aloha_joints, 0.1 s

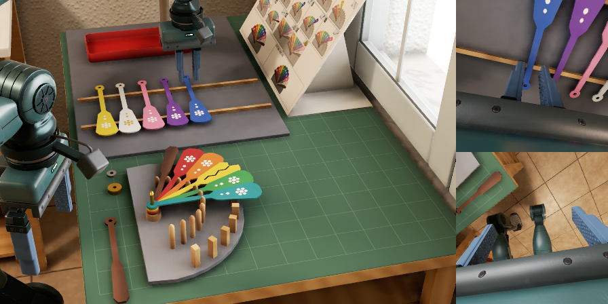R joints 108 45 -88 115 -72 98 -109, 385 -158 196, 0 0 -100, 0 -100 0, 110. L joints 90 79 -94 83 90 -86 -63, 426 532 52, 0 1 -100, -92 -39 0, 22. Torso joints 246. Base. Camera 715 -800 808, -12 81 -58, 99 15 0
[1.564, 1.383, -1.648, 1.449, 1.570, -1.493, -1.104, 0.20, 1.881, 0.782, -1.537, 2.004, -1.263, 1.703, -1.895, 1.00, 0.246, 0.000, 0.000, 0.000]

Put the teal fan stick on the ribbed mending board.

[1.597, 1.370, -1.615, 1.504, 1.569, -1.560, -0.950, 0.20, 1.881, 0.782, -1.538, 2.003, -1.263, 1.703, -1.896, 1.00, 0.246, 0.000, 0.000, 0.000]
